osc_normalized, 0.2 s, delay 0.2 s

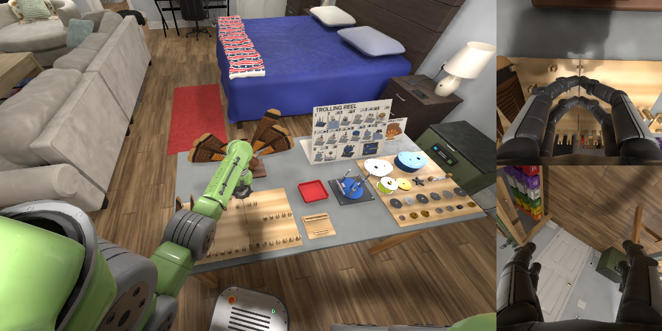R 180 -760 276, 11 -63 -77, 63 64 -44, 126, tips 18 -74 147, 18 74 147, -18 74 147, -18 -74 147. L 508 129 71, -7 -3 -100, 37 -93 0, 0, tips 18 5 145, 18 -6 146, -18 -6 146, -18 5 146. Base. Head 12 52. Camera 106 13 803, 60 13 -79, 21 -98 0

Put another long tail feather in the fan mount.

[0.000, 0.000, 0.000, 0.000, 0.000, 0.000, -1.00, 0.000, 0.000, 0.000, 0.000, 0.000, 0.000, 0.000, 0.000, 0.000, 0.000, 0.000, 0.000, 0.006, -0.004, 0.139, -0.007, -0.015, -0.015, 1.00, 0.000, 0.000, 0.000, 0.000, 0.000, 0.000, 0.000, 0.000, 0.000, 0.000, 0.000, 0.000, 0.000, 0.000, 0.000, 0.000, 0.000]
